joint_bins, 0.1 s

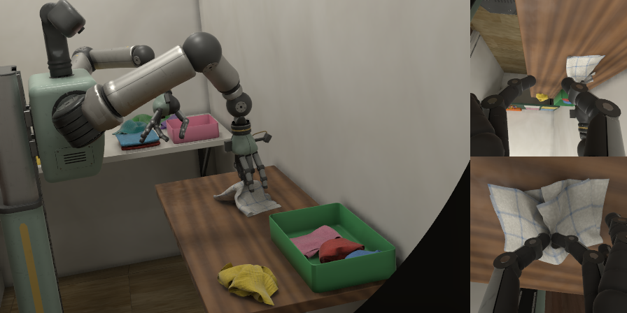R joints 117 15 -125 98 -59 23 -110, 536 -74 78, -1 2 -100, 18 -98 -2, 0, tips 0 -7 145, 23 78 145, 0 11 146, -23 78 145. L joints 134 76 -122 135 -57 31 -21, 383 191 185, 0 -57 -82, 100 -1 0, 34, tips 0 27 145, 23 -102 129, 0 -25 147, -23 -101 131. Torso joints 648. Base. Camera -3 -1859 686, 27 92 -27, 95 -30 -9

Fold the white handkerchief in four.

132 127 129 128 124 132 128 0 128 128 128 128 128 128 128 128 128 128 128 128 128 128 128 128 128 128 128 68 128 128 128 128 128 128 128 128 128 128 128 128 128 128 128 128
